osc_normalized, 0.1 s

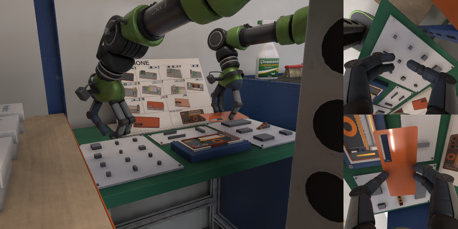R 373 -108 84, 16 3 -99, 99 0 16, 53, tips 0 -35 145, 12 35 146, -12 35 147. L 296 300 85, 0 0 -100, 87 49 0, 22, tips 0 20 130, 12 -19 131, -12 -19 131. Base. Camera -282 428 271, 87 -44 -23, -46 -89 -2

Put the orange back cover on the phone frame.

[-0.084, 0.127, -0.020, -0.017, 0.042, -0.002, 0.40, 0.000, 0.000, 0.000, 0.000, 0.000, 0.000, 0.000, 0.000, 0.000, 0.000, 0.000, 0.000, 0.000, 0.000, 0.000, 0.64, 0.000, 0.000, 0.000, 0.000, 0.000, 0.000, 0.000, 0.000, 0.000, 0.000, 0.000, 0.000]
